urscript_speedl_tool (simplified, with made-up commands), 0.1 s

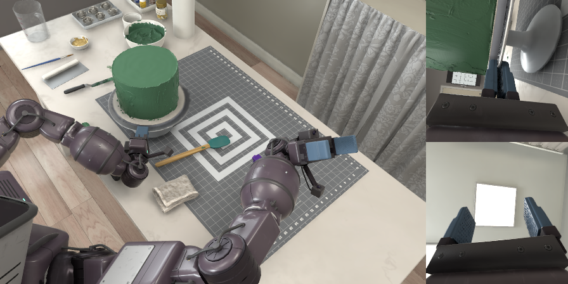R 298 608 484, 50 -75 -43, 85 31 44, 80. L -192 962 809, 3 0 100, 0 100 0, 5. Camera 1074, 4 78 63, 100 -5 0

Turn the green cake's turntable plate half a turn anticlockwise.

right: speedl(in_tool([-0.061, 0.009, -0.082, 0.65, -0.91, 0.13]), a=5)
right: rq_move(38)
left: speedl(in_tool([-0.007, 0.000, -0.015, 0.02, 0.06, -0.02]), a=5)
left: rq_move(179)
